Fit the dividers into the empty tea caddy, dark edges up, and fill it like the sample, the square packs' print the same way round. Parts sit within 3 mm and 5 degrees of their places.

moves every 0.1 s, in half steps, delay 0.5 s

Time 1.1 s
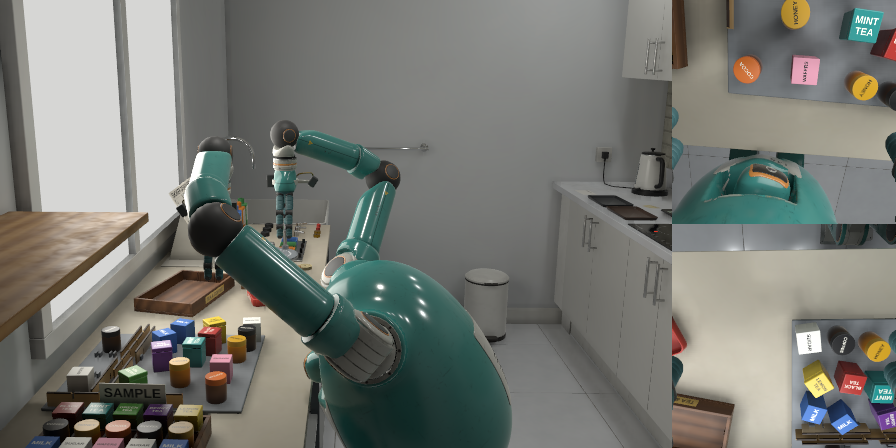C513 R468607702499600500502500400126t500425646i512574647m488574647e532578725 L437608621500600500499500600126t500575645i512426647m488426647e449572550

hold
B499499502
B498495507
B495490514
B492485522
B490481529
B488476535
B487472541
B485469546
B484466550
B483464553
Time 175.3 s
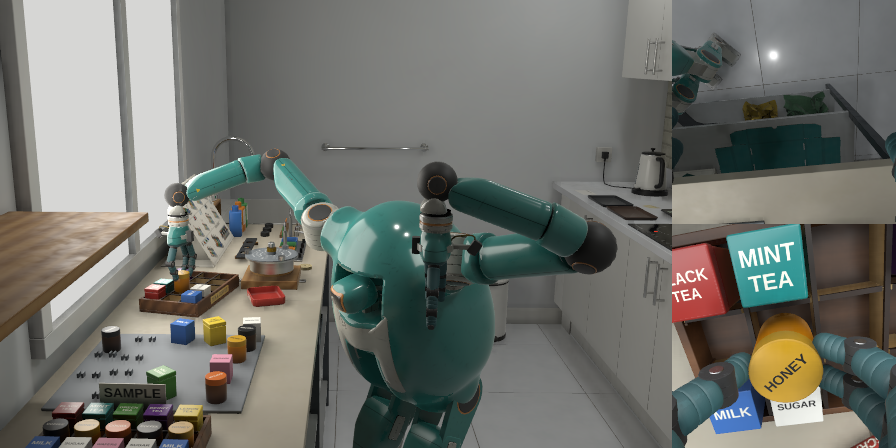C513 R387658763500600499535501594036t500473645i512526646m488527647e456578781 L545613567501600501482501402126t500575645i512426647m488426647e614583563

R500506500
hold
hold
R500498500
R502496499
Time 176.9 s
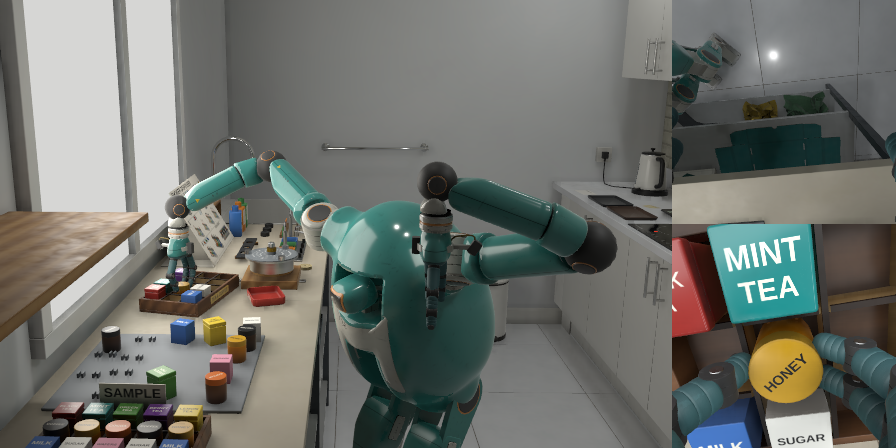C513 R387666763500600499535501594036t500473645i512526646m488527647e454579780 L545613567501600501482501402126t500575645i512426647m488426647e614583563

Ri500503500m500503500
Rt500498500
Ri500502500
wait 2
R500484500t500495500i500505500m500504500
R500466500
R500444500t500496500e516498507
R498434492500504500500
R492450466499516498500
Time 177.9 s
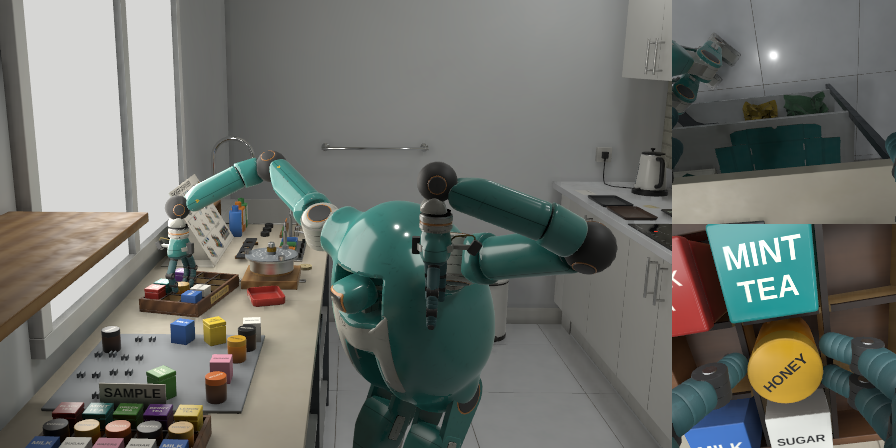C513 R387667763500600499535501594045t500468645i512530647m488531647e454579780 L545613567501600501482501402126t500575645i512426647m488426647e614583563

R482476437499532498500
R471496403500546500500
R465502384502556499500
R463502373502560499500
R463502373500562500500
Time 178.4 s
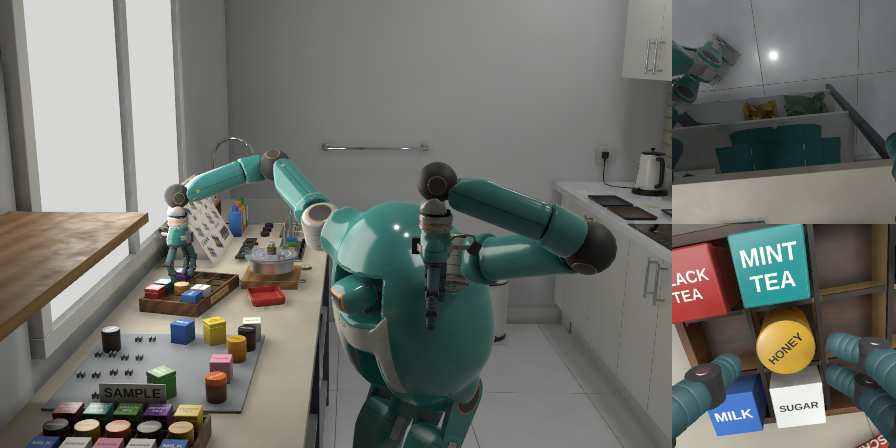C513 R387656762500600499536501593054t500464645i512535647m488534647e456578781 L545613567501600501482501402126t500575645i512426647m488426647e614583563

R463502373500562500500
R464500375500562500500
R465500372500562500500e430532423
R464502375500562500500e434528414
R463500373500562500500
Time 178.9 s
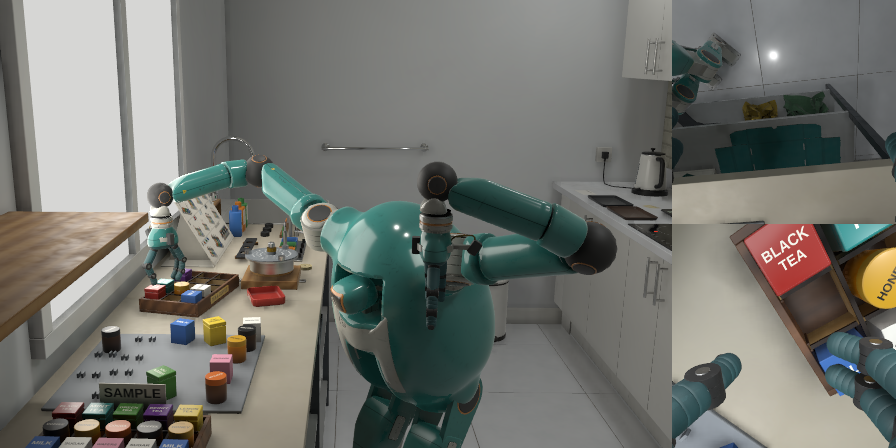C513 R379653737500600500571500570054t500464645i512535647m488535647e443583774 L545613567501600501482501402126t500575645i512426647m488426647e614583563

R464504375500562500500
R465504379500560500500
R468508389502554499500
R478512423500538500500
R489516458500522500500
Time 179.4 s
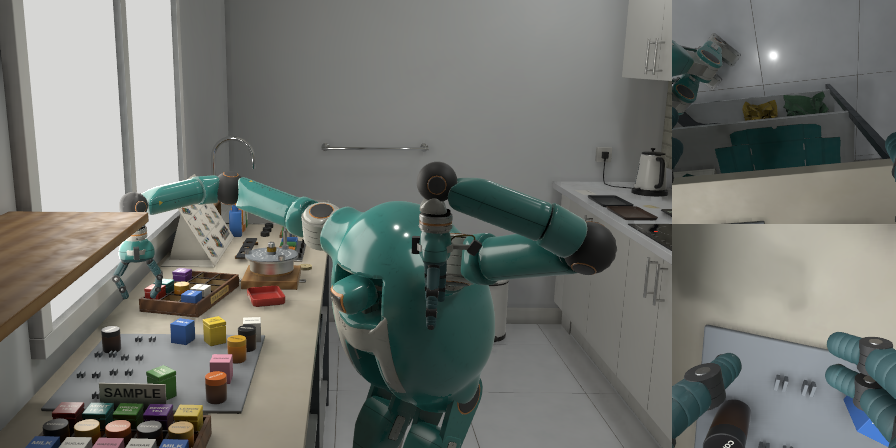C513 R371653706500600500596500527054t500464645i512535647m488535647e424592755 L545613567501600501482501402126t500575645i512426647m488426647e614583563

R495510484498510501500
hold
hold
hold
R498516501
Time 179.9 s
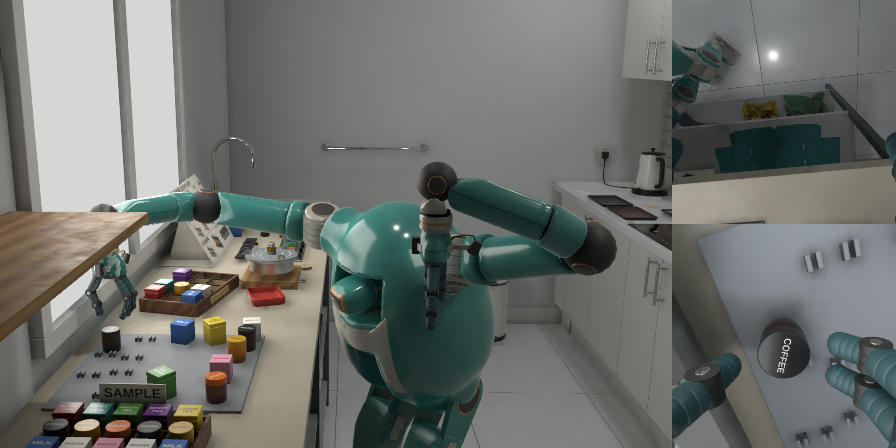C513 R361654673500600500596500473054t500464645i512535647m488535647e413599727 L545613566501600501482501402126t500575645i512426647m488426647e614583563

R499532503
R499538503
R498532501
R499522498
R500516500
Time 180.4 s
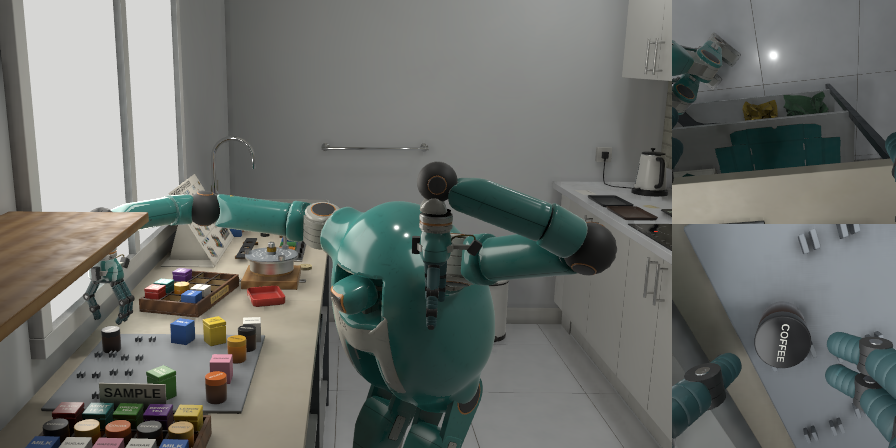C513 R361656671500600500595500468054t500464645i512535647m488535647e412599726 L545613567501600501482501402126t500575645i512426647m488426647e614583563

hold
hold
hold
hold
hold
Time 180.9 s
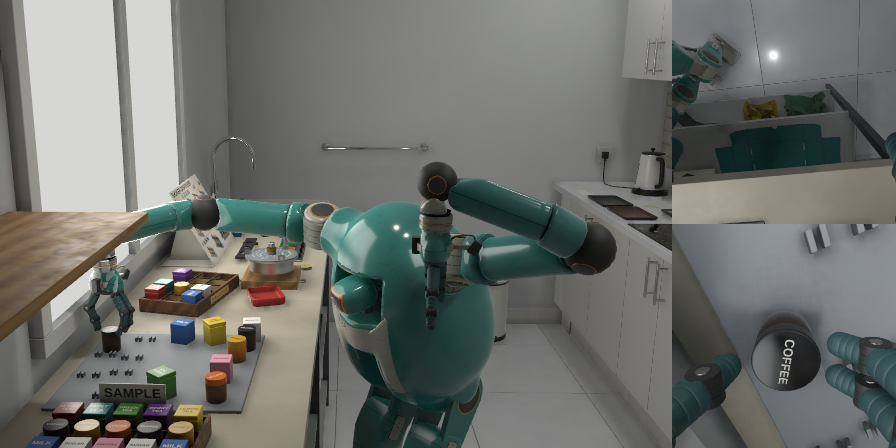C513 R361663671500600500595500469054t500464645i512535647m488535647e412603726 L545613567501600501482501402126t500575645i512426647m488426647e614583563

hold
R500498500
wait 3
Rt500505500i500495500m500495500
hold
Rt500505500i500495500m500495500
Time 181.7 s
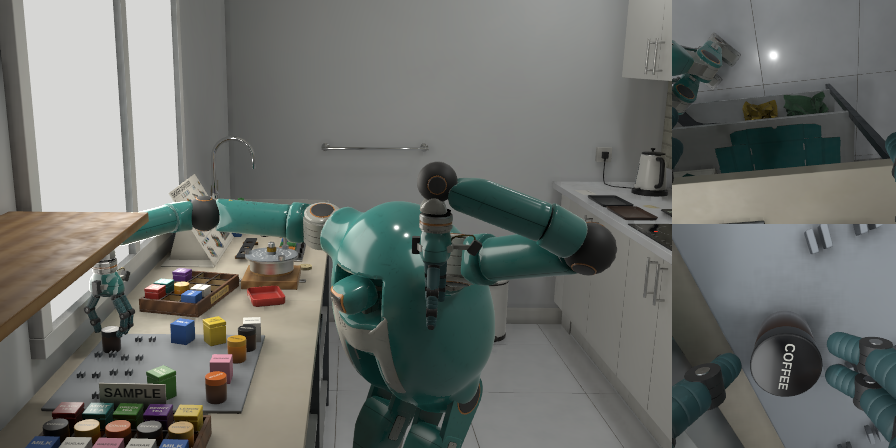C513 R361664671500600500595500469054t500464645i512535647m488535647e412603726 L545613567501600501482501402126t500575645i512426647m488426647e614583563

Rt500505500i500495500m500494500
Rt500505500i500495500m500494500
Rt500505500i500495500m500494500
Rt500501500i500495500m500499500
Rt500504499i500498499m500497499
Rt500510497i500494498m500492497
Rt500516495i500490497m500488496
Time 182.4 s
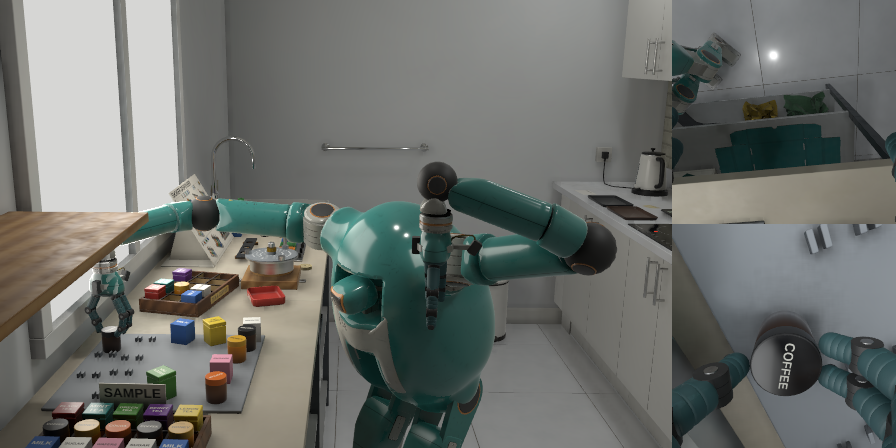C513 R361664671500600500595500469042t500470645i512529647m488528647e412603726 L545613567501600501482501402126t500575645i512426647m488426647e614583563

R500494500t500516495i500489497m500488496
R500480500m500488497
R500458500i500489497
R500436500
R504434511502504499500
R511456531502512499500
R517480562500522500500
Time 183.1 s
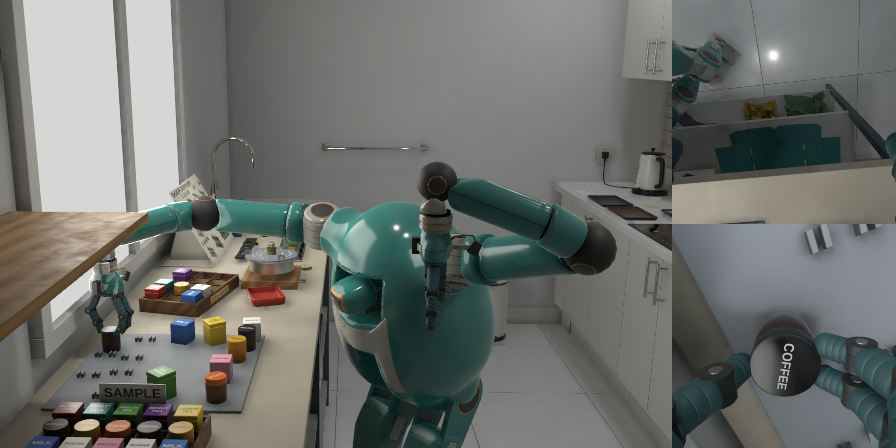C513 R361664671500600500595500469036t500472645i512526646m488526646e412603726 L545613567501600501482501402126t500575645i512426647m488426647e614583563

R527492593500534500500
R533496613500540500500
R534498619501542502500
R534498619500544500500
R535498616502544499500
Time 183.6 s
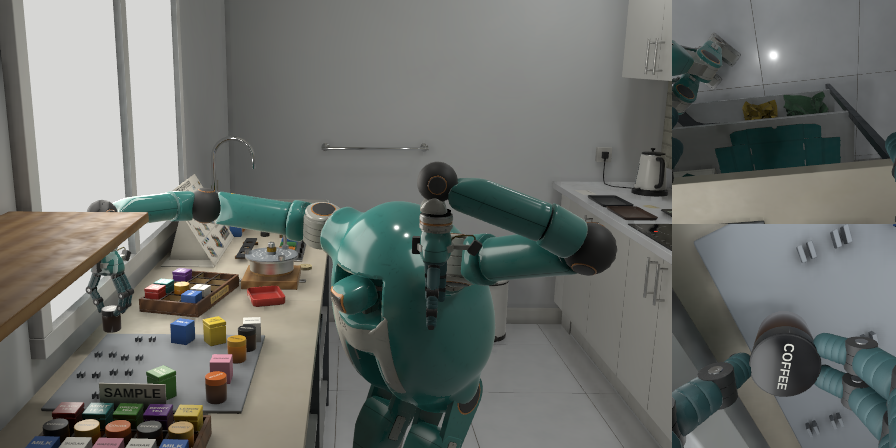C513 R362651674500600500594500465036t500472645i512526646m488526646e413597728 L545613567500600501482501402126t500575645i512426647m488426647e614583563

R536498618502542499500
R534498619500542500500
R534498619500544500500
R536498618500542500500
R533504608500538500500e565476543
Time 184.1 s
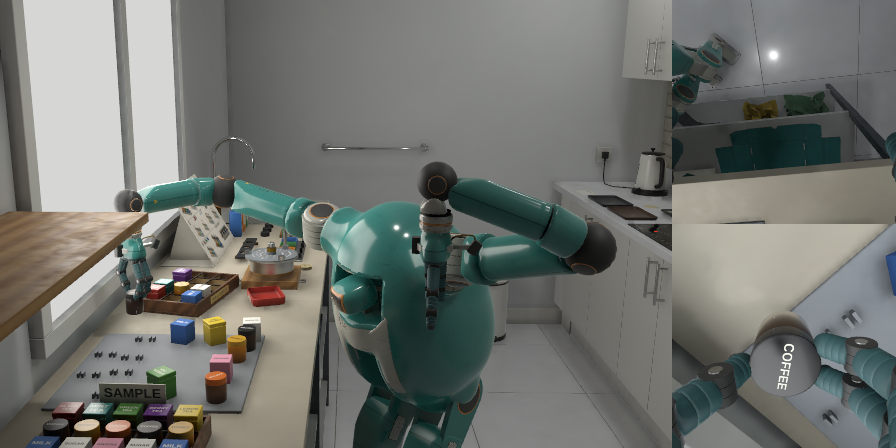C513 R370650703499600500575501434036t500472645i512526646m488526646e424592755 L545613567500600501482501402126t500575645i512426647m488426647e614583563

R526512589500532500500
R516520560502522499500
R508522530502512499500
R502516508
R501508502
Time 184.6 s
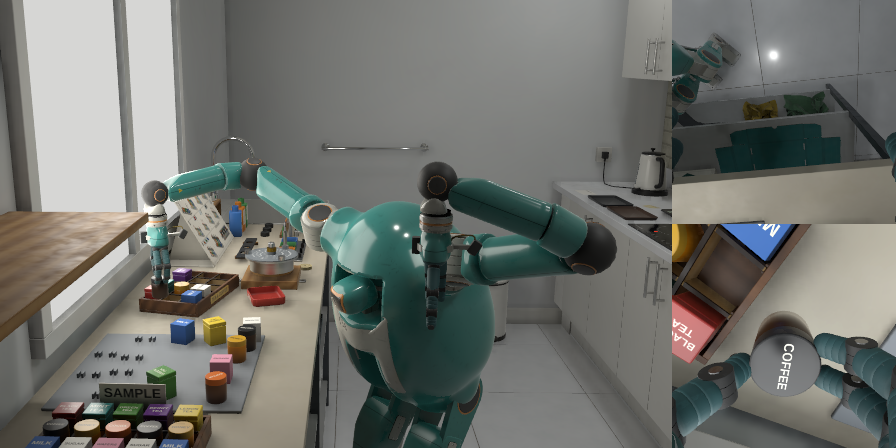C513 R379650735499600500543500410036t500472645i512526646m488526646e443583774 L545613567500600501482501402126t500575645i512426647m488426647e614583563

hold
hold
R499498498
R499504498
R498514501
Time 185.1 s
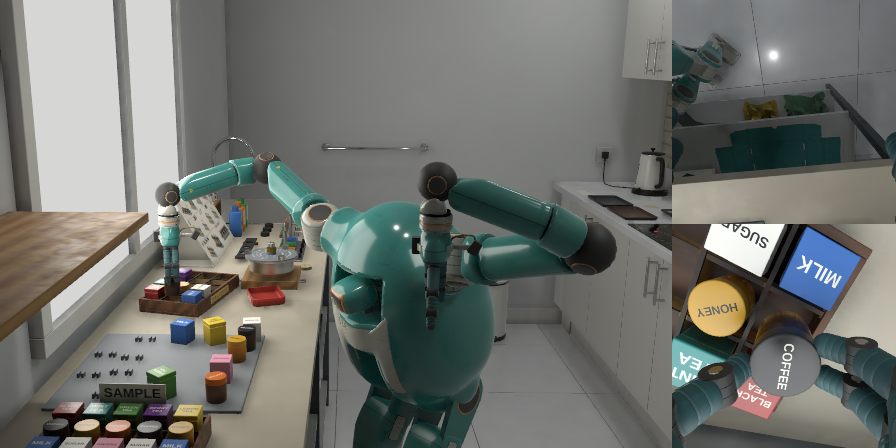C513 R383655749499600500527500404036t500472645i512526646m488526646e451580778 L545613567501600501482501402126t500575645i512426647m488426647e614583563

R499526503
R501536502
R501538502
R500530500
R500522500
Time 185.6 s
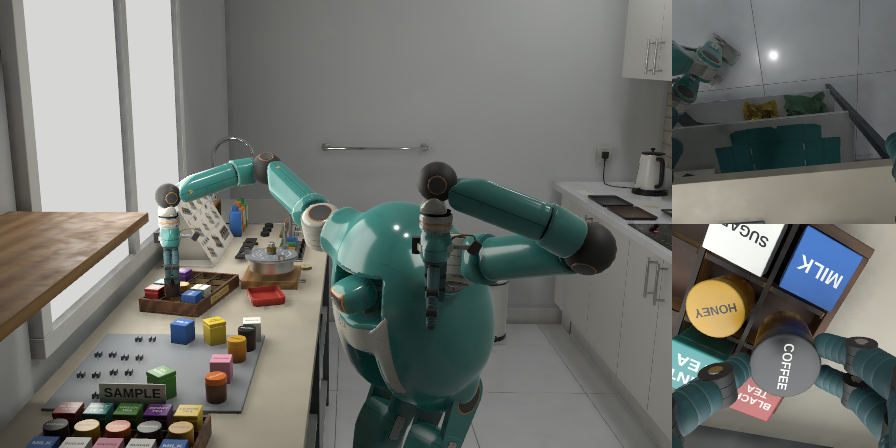C513 R383656749499600500527500404036t500472645i512526646m488526646e450580778 L545613567501600501482501402126t500575645i512426647m488426647e614583563

R500514500
R500506500
hold
hold
Rt500512497i500492498m500491498
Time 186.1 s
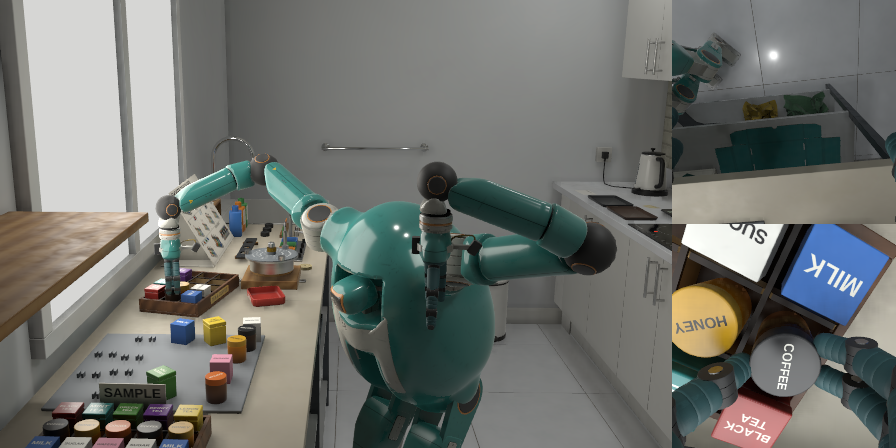C513 R383664749499600500527500404036t500472645i512526646m488526646e449581777 L545613567501600501482501402126t500575645i512426647m488426647e614583563

Rt500504499i500497499m500497499
Rt500499500i500501500m500501500
Rt500498500i500502500m500502500
Rt500497500i500503500m500503500
Rt500498500
hold
Ri500501500m500502500
Ri500501500
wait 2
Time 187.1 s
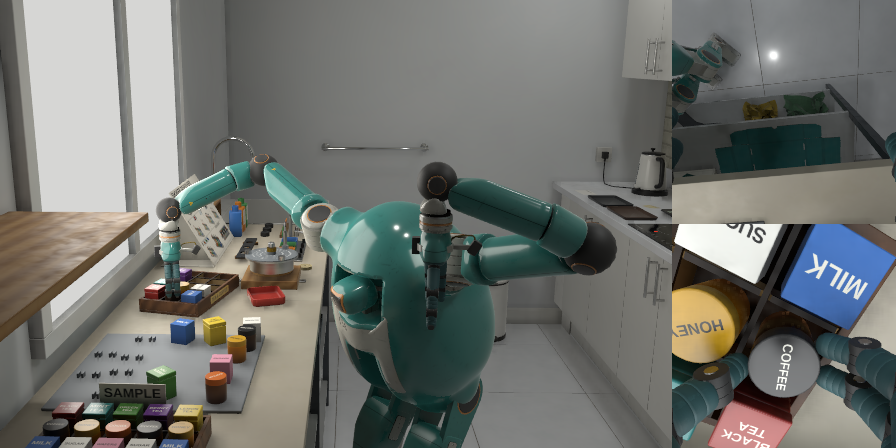C513 R383665749499600500527500404041t500470645i512528646m488528646e448581777 L545613567501600501482501402126t500575645i512426647m488426647e614583563

R500488500
R500472500
R501448497
R502436492500496500500
R505452469500486500500
R510478441500474500500
R514496409500460500500
R517500386499450498500
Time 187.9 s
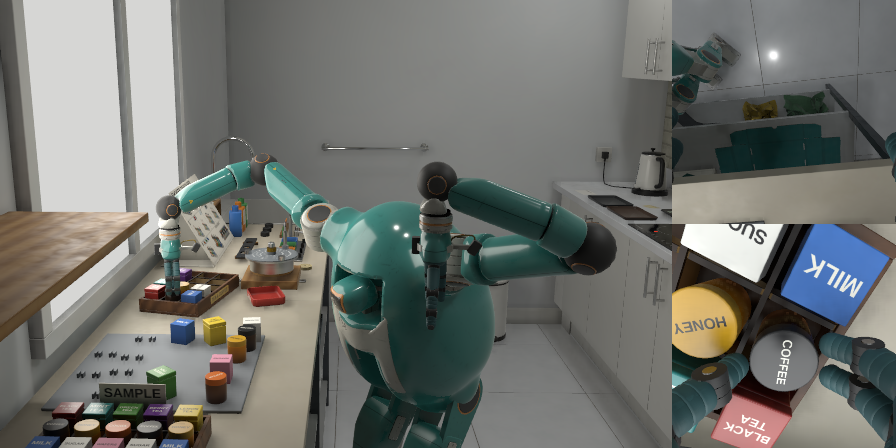C513 R383663749499600500527500404044t500469645i512530646m488530646e449581778 L545613567501600501482501402126t500575645i512426647m488426647e614583563

R518502376501446497500
R518502376500446500500
R519502378500446500500
R521500377499446498500
R520500375499446498500e437524435
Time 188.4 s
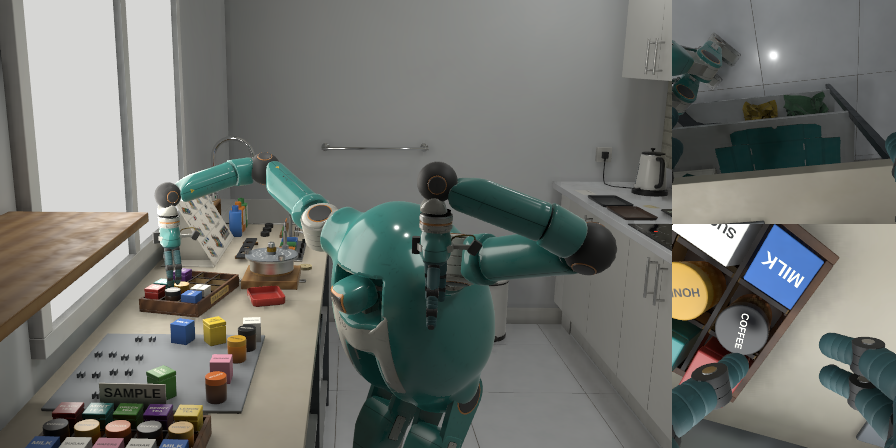C513 R385653737499600500544500410045t500468645i512530646m488530646e448580777 L545613567501600501482501402126t500575645i512426647m488426647e614583563

R517500374500446500500
R520500375498446501500
R521504377499446498500
R520500375499446498500
R518500376500448500500
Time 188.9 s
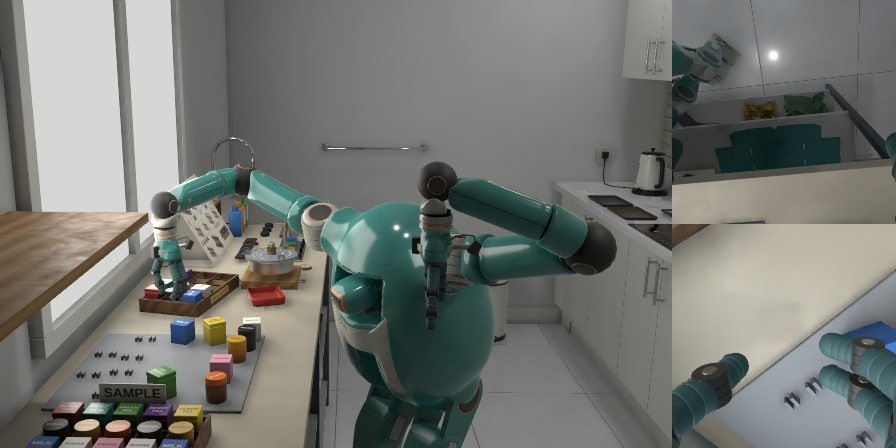C513 R390653708500600500579501439045t500468645i512530646m488530646e433587766 L545613567501600501482501402126t500575645i512426647m488426647e614583563

R519500378498448501500e468514394
R519502378497446499500e477510389
R521502377497446499500
R521502377499446498500
R521500377498446501500
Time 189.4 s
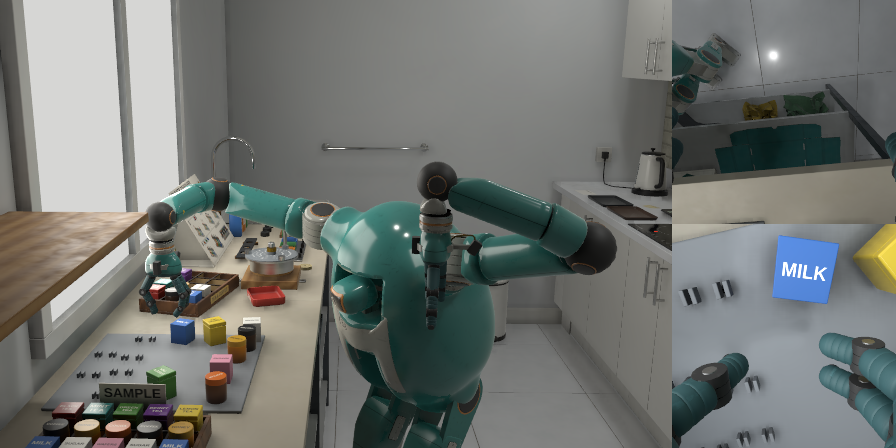C513 R396653671500600500599500490045t500468645i512530646m488530646e417594742 L545613567501600501482501402126t500575645i512426647m488426647e614583563

R521502377498446501500
R519504385497450499500
R518506395497454499500
R512512426498468501500
R506516459498482501500
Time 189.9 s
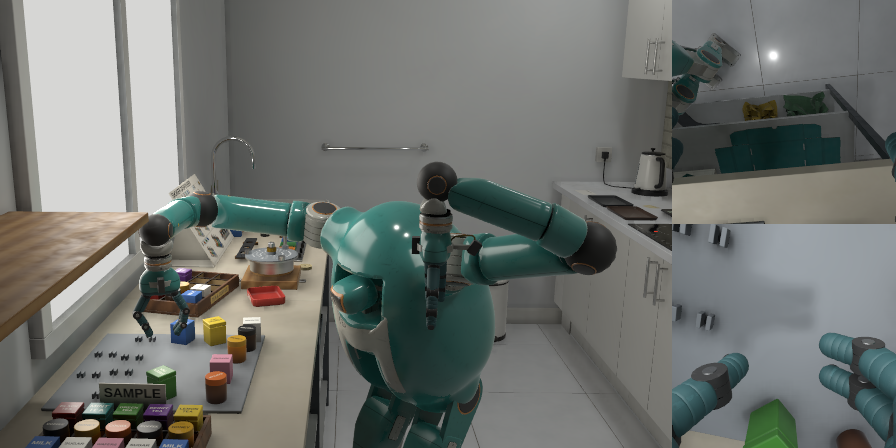C513 R402653638500600500592499539045t500468645i512530646m488530646e412598712 L545613567501600501482501402126t500575645i512426647m488426647e614583563

R501512486
R501504497500498500500
hold
R500500500
Rt500495500i500505500m500505500
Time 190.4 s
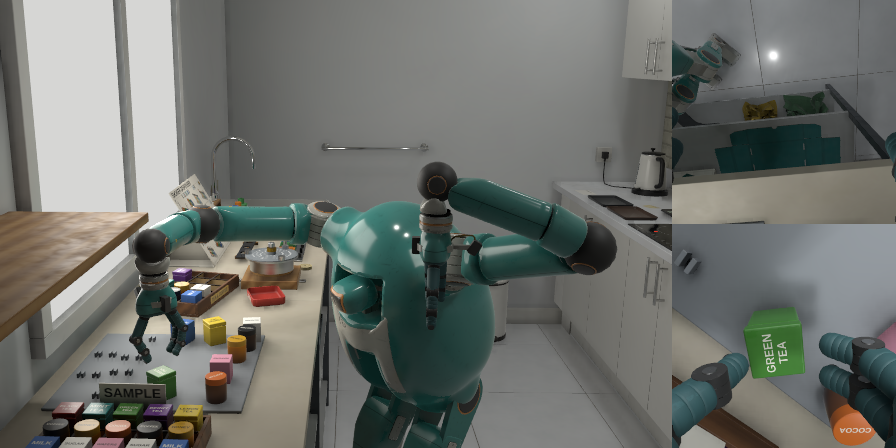C513 R406654611500600500569500572045t500468645i512530646m488530646e418601683 L545613567501600501482501402126t500575645i512426647m488426647e614583563

R498502501t500493500i500507500m500507500
R498502504m500506500
R499510503
R500518500
R500522500
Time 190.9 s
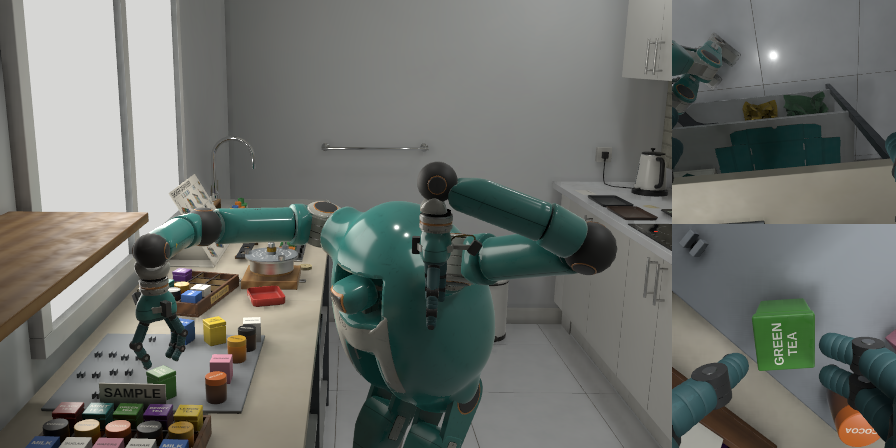C513 R407655607500600500565500576045t500468645i512530646m488530646e419602681 L545613567501600501482501402126t500575645i512426647m488426647e614583563

R498524501
R498528501
R500530500
R500524500
R502514499
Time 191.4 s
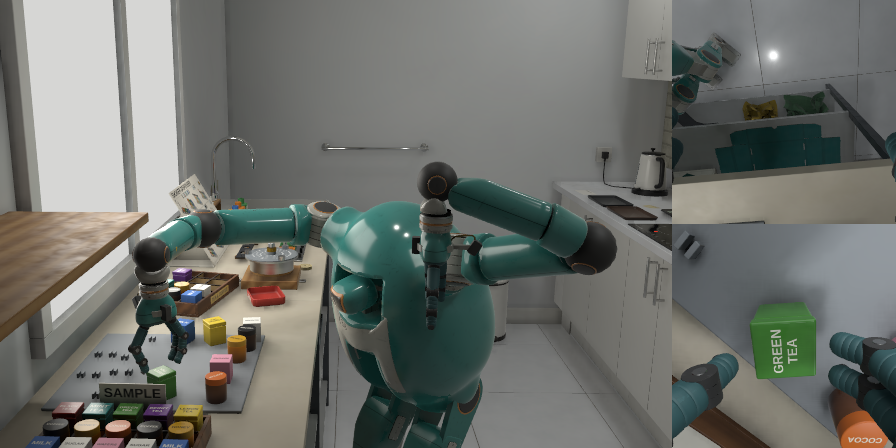C513 R407658608500600500565500576058t500462645i512537646m488537646e419603681 L545613567501600501482501402126t500575645i512426647m488426647e614583563

R502506499
R500502500
hold
hold
Rt500504500i500496500m500496500
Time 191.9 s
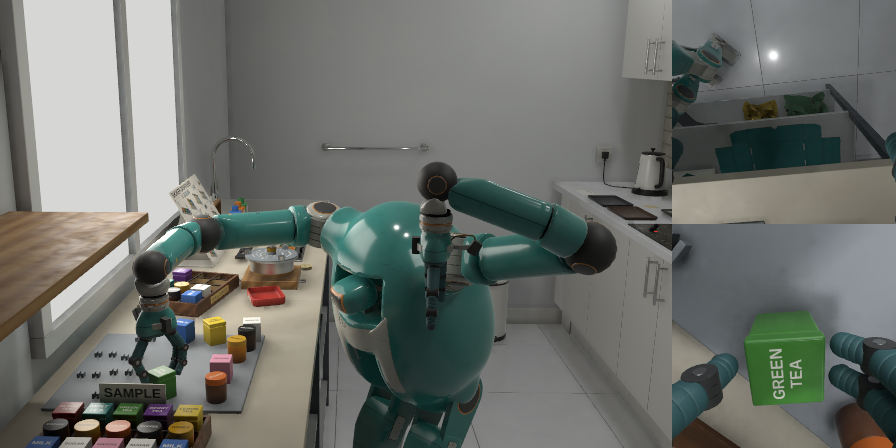C513 R406665608500600500565500576058t500462645i512537646m488537646e419606682 L545613567501600501482501402126t500575645i512426647m488426647e614583563

Rt500505500m500495500
Ri500495500
Rt500505500i500496500m500495500
Rt500505500i500496500m500495500
Ri500496500m500495500
Rt500505500i500496500m500495500
Rt500499500i500496500m500501500
Rt500502499i500499500m500498499
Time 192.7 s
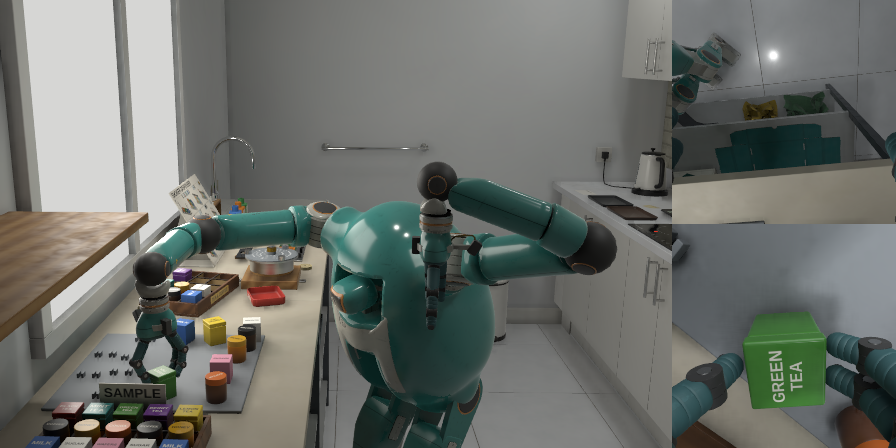C513 R407665608500600500565500576051t500465645i512534646m488534646e419607682 L545613567501600501482501402126t500575645i512426647m488426647e614583563

Rt500507498i500496499m500494498
Rt500513497i500493499m500490498
Rt500514497i500491498
R500498500m500490498
R500486500i500490498
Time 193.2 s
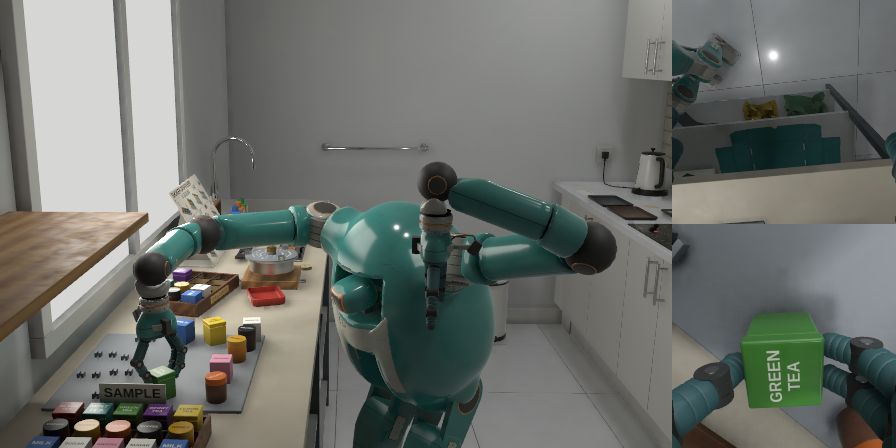C513 R407665608500600500565500576043t500469646i512529646m488529647e419607682 L545613567501600501482501402126t500575645i512426647m488426647e614583563

R500470500m500489498
R500452500
R500444504
R496460521
R490484543
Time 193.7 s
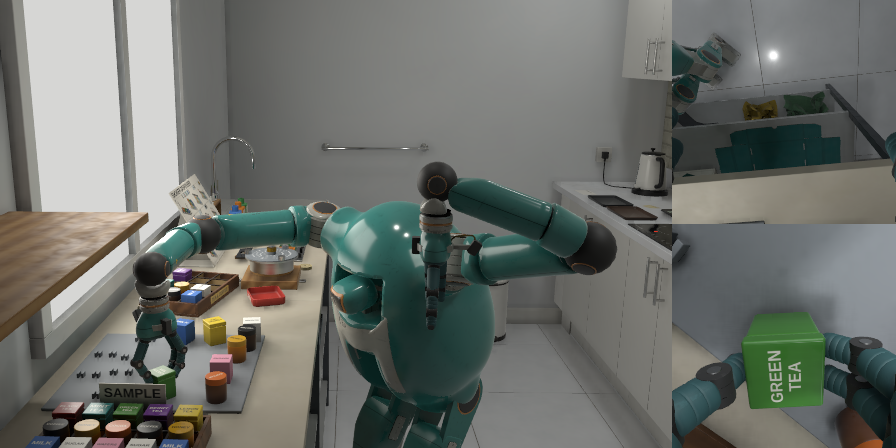C513 R407665608500600500565500576040t500471645i512529646m488528646e419607682 L545613567501600501482501402126t500575645i512426647m488426647e614583563

R483498570
R478496589
R479490586500500500500
R484478567
R493460539
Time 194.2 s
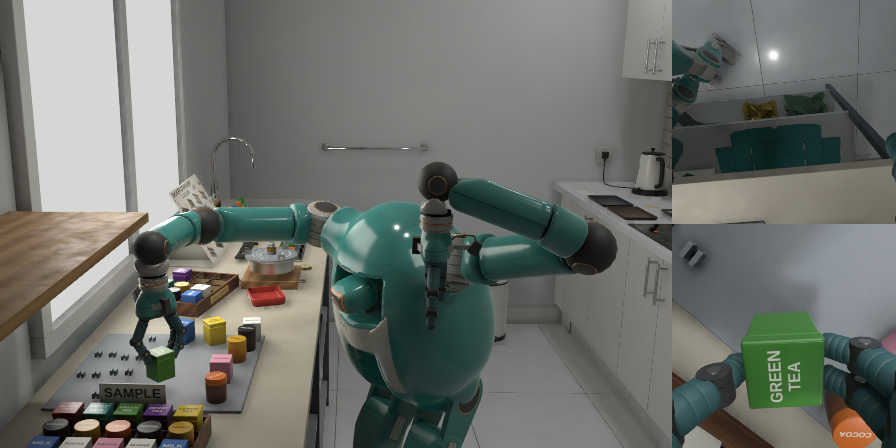C513 R406655610500600500565500576040t500471645i512528646m488528646e418601683 L545613567500600501482501402126t500575645i512426647m488426647e614583563

R497446523500502500500
R494458541500508500500
R488482572500514500500
R483496602500520500500e503486600
R482498619500526500500
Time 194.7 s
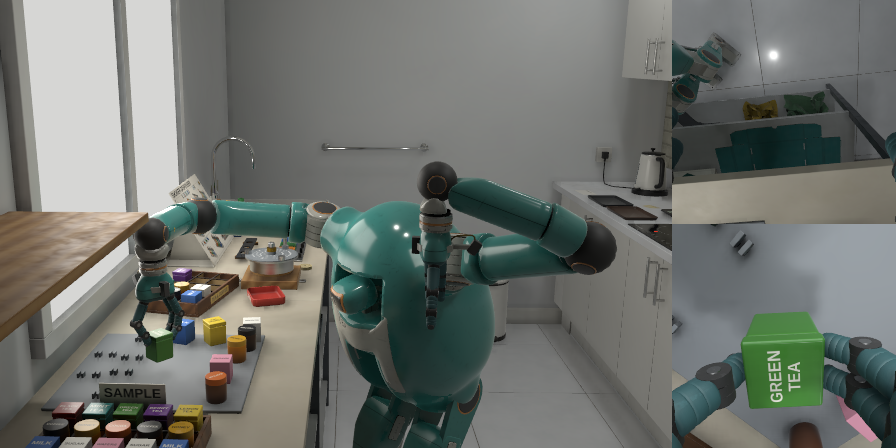C513 R401651631500600500566500576040t500471645i512528646m488528646e413600703 L545613567500600501482501402126t500575645i512426647m488426647e614583563

R480500625502528499500
R481500627502526499500
R482498624502526499500
R480498625502526499500
R481500627500526500500
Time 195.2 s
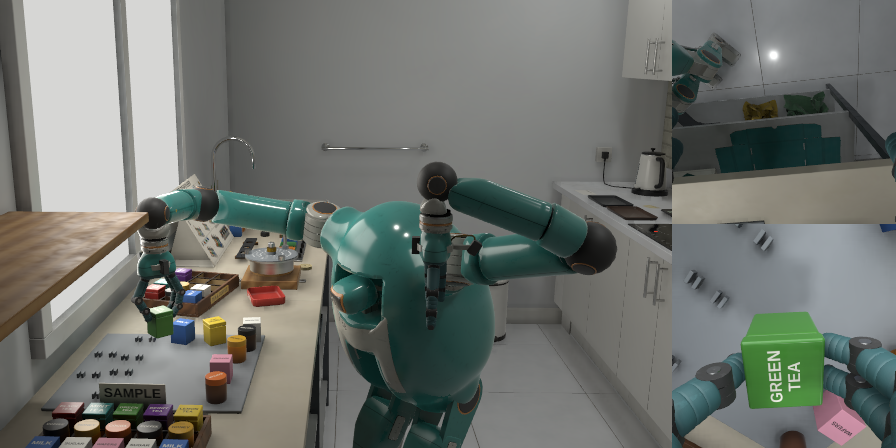C513 R398644648500600499574501567040t500471645i512528646m488528646e413595719 L545613567500600501482501402126t500575645i512426647m488426647e614583563

R482500624500526500500
R481498627502528499500
R481498627503528501500
R480498625501526502500
R482498624500526500500
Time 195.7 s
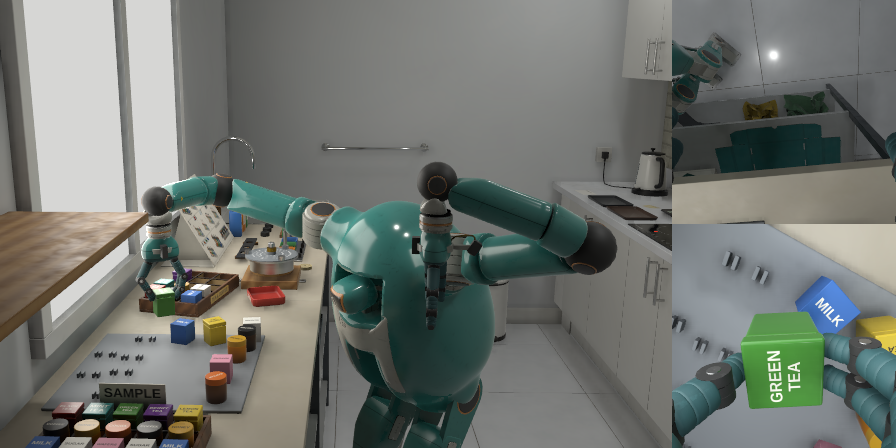C513 R393644682500600500588500547040t500471645i512528646m488528646e421591748 L545613567500600501482501402126t500575645i512426647m488426647e614583563

R482498624500526500500
R482500624500526500500e550486534
R481500627502528499500e542492529
R479498623500528500500
R480498625500526500500
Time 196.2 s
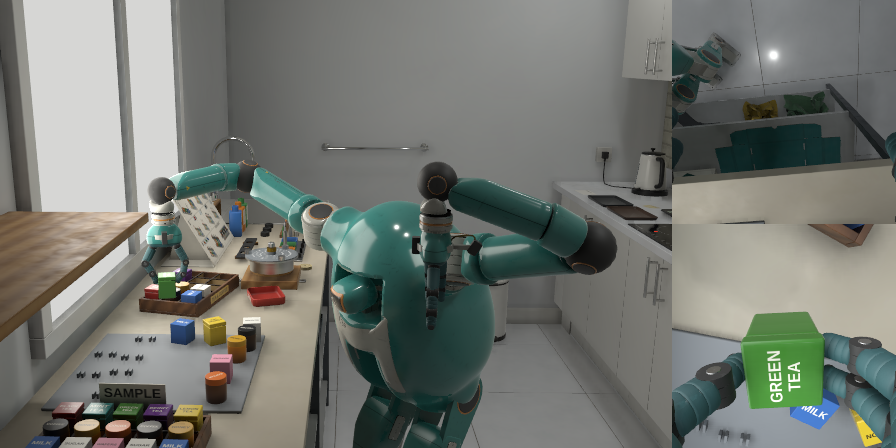C513 R387644716500600499597500523040t500471645i512528646m488528646e437585769 L545613567500600501482501402126t500575645i512426647m488426647e614583563

R482500624500526500500
R481500622501526502500
R482502617501524502500
R487508593502520499500
R490520562502514499500
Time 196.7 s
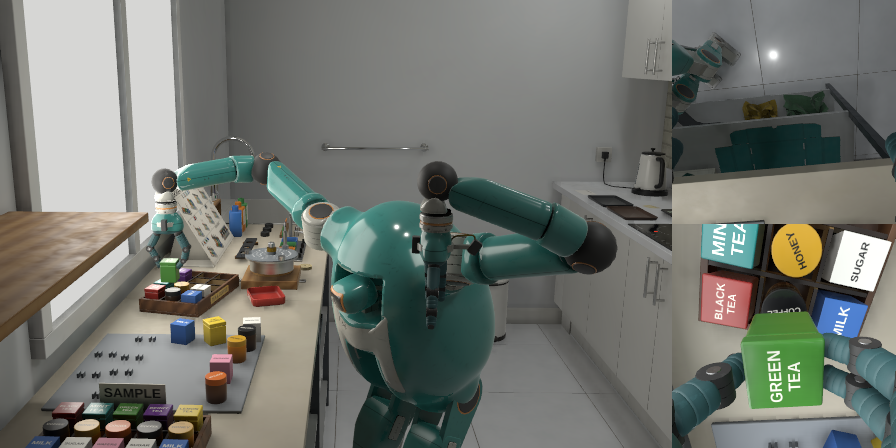C513 R382644750501600499600499498040t500471645i512528646m488528646e450580778 L545613567500600501482501402126t500575645i512426647m488426647e614583563

R492542530
R496554509501502502500
R500546500
R502528499
R500512500
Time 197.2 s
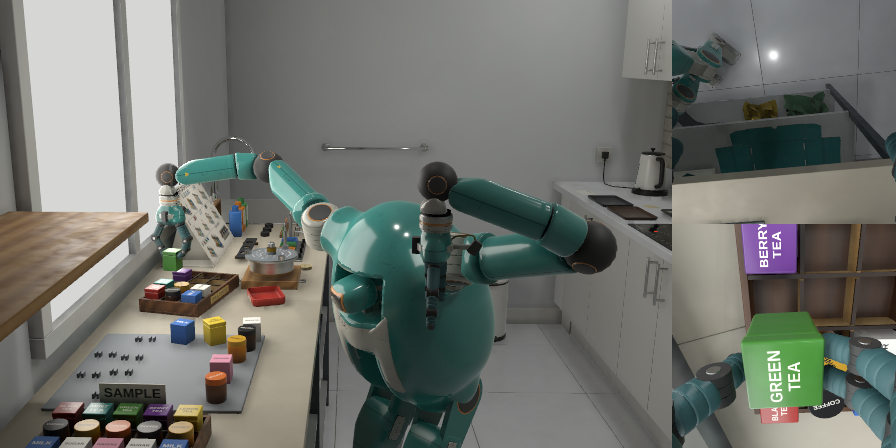C513 R378646779501600499597499477040t500471645i512528646m488528646e452580779 L545613567500600501482501402126t500575645i512426647m488426647e614583563

hold
hold
hold
R501508502
R501518502
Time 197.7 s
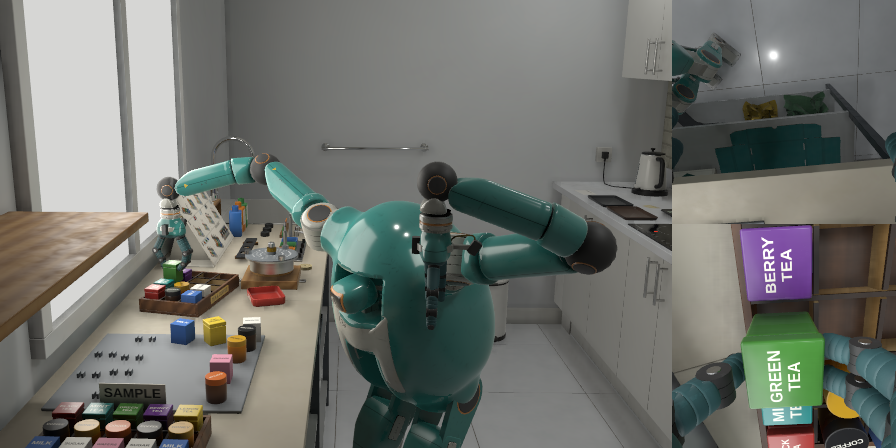C513 R377656781500600499597500475040t500471645i512528646m488528646e450581778 L545613567501600501482501402126t500575645i512426647m488426647e614583563

R500530500
R500538500
R500534500
R500526500
R500516500
R500510500
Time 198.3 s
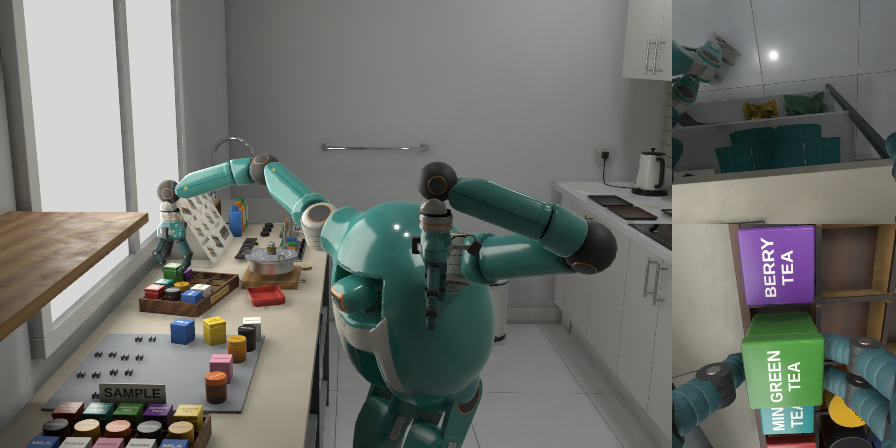C513 R377659782500600499597500475040t500471645i512528646m488528646e449581778 L545613567501600501482501402126t500575645i512426647m488426647e614583563

R500506500
R500502500
hold
hold
Rt500506499i500495499m500495499
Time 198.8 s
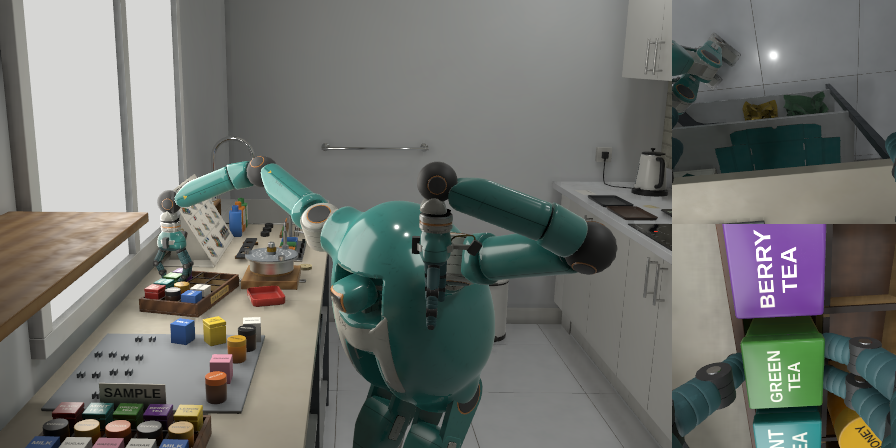C513 R377666782500600499597499475040t500471645i512528646m488528646e447582777 L545613567501600501482501402126t500575645i512426647m488426647e614583563

Rt500499500i500499500m500499500
Rt500499500i500502500m500502500
Rt500498500i500503500m500503500
Rt500497500i500504500m500504500
hold
Rm500503500
hold
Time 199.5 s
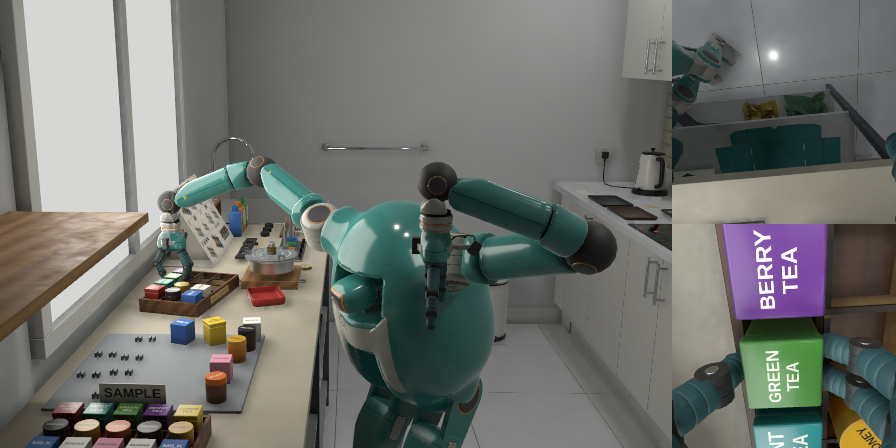C513 R377666782500600499597499475043t500469645i512529646m488529647e447583777 L545613567501600501482501402126t500575645i512426647m488426647e614583563

Rt500499500i500501500
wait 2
R500486500t500497500i500504500m500503500e506504506
R500470500
R500448500t500497500m500503500
R501436495
R505450472500496500500
R506476443500492500500
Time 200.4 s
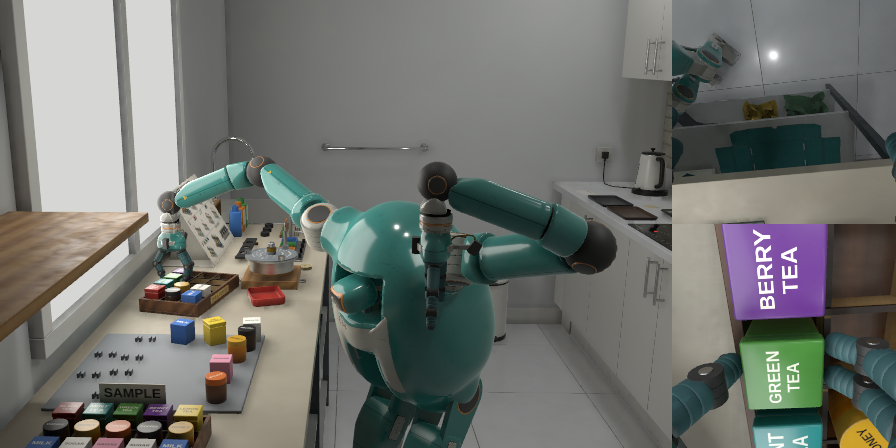C513 R377667782500600499597500475050t500466645i512533646m488533646e447583777 L545613567501600501482501402126t500575645i512426647m488426647e614583563

R511492412500488500500
R519498389499484498500
R526500381501484497500
R528502377502484499500e491506496
R534502379500484500500e488510495
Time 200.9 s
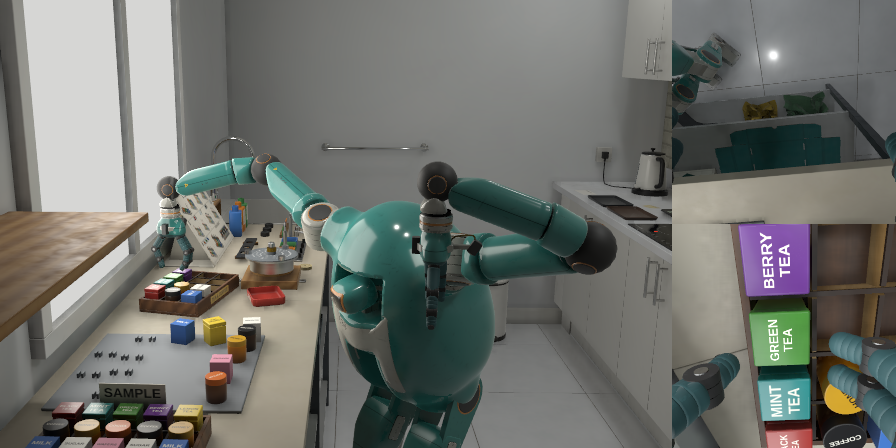C513 R377655779500600499597500476056t500463645i512536646m488536646e451581779 L545613567500600501482501402126t500575645i512426647m488426647e614583563

R537500381498484501500
R544500384499484498500
R548500384499482498500
R553502388500484500500
R557502391500484500500
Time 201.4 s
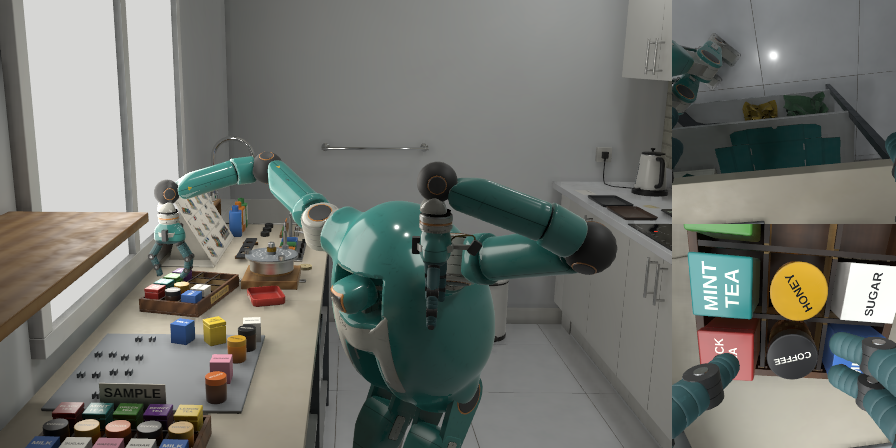C513 R383654751500600500599500489057t500463645i512536646m488536646e450580778 L545613567501600501482501402126t500575645i512426647m488426647e614583563

R562502392499484498500
R565500393499484498500
R569500395500484500500
R573502399500484500500e447516448
R577502402499482498500
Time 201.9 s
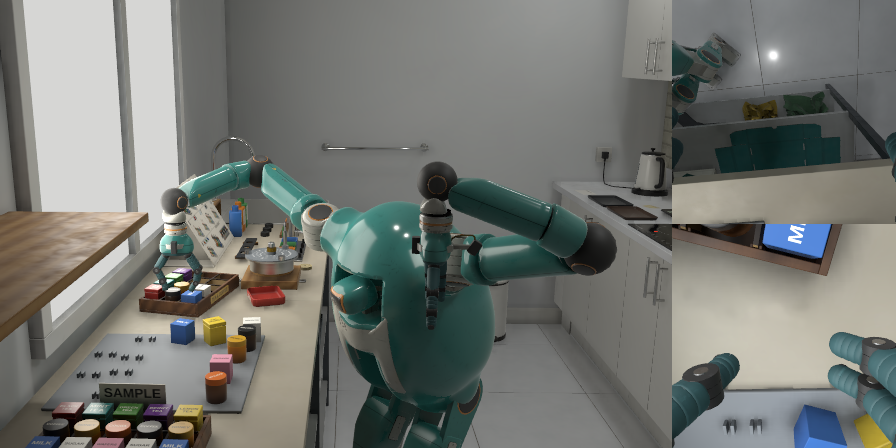C513 R395653720500600500600500505057t500463645i512536646m488536646e444582775 L545613567501600501482501402126t500575645i512426647m488426647e614583563

R579500405499482498500
R585502407499484498500
R587500410500484500500
R591500414500484500500
R594500420499484498500
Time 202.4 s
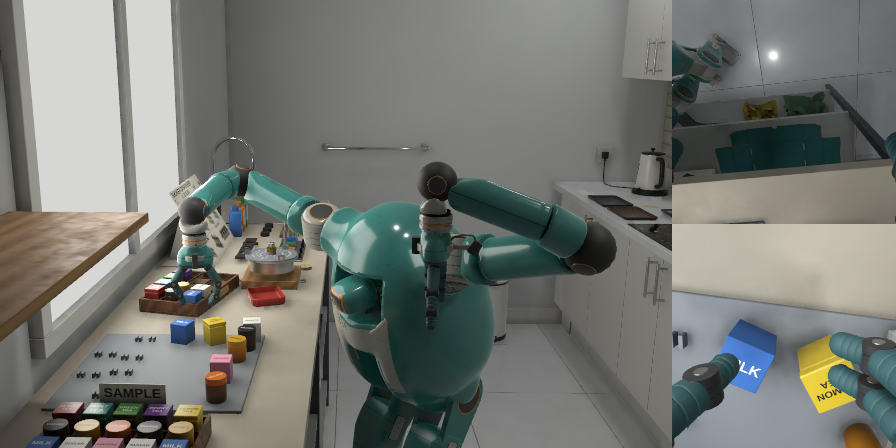C513 R414654691500600501598500520057t500463645i512536646m488536646e431587764 L545613567501600501482501402126t500575645i512426647m488426647e614583563

R593502425497484499500e474506383
R587506435499486498500
R562510455500490500500
R533514476
R513510490
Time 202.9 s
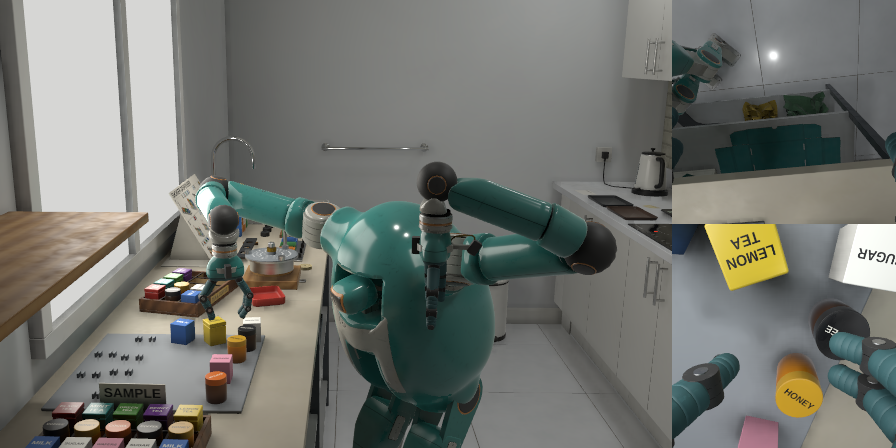C513 R437654667500600501594500535057t500463645i512536646m488536646e417592739 L545613567501600501482501402126t500575645i512426647m488426647e614583563

R503504498499498498500
hold
R500500500
B500500499
B501499491
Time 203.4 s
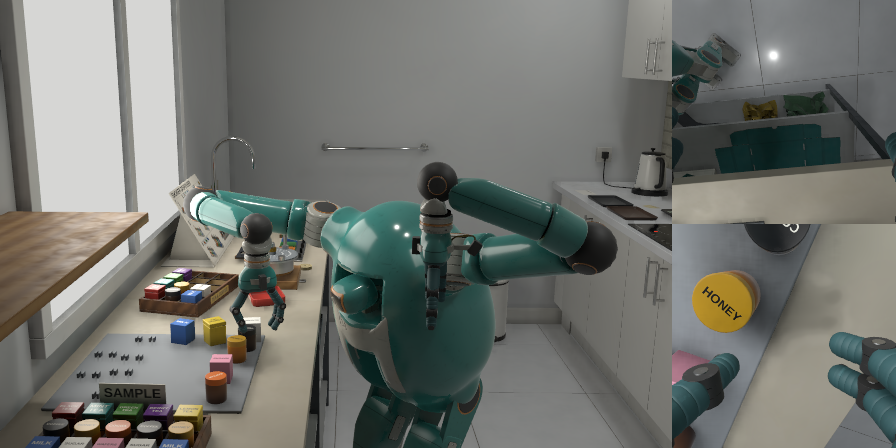C513 R456655653499600501590501545057t500463645i512536646m488536646e413594714 L545613566501600501482501402126t500575645i512426647m488426647e614583563

B501496475
B502493458
B503491444
B503490436
B503490432
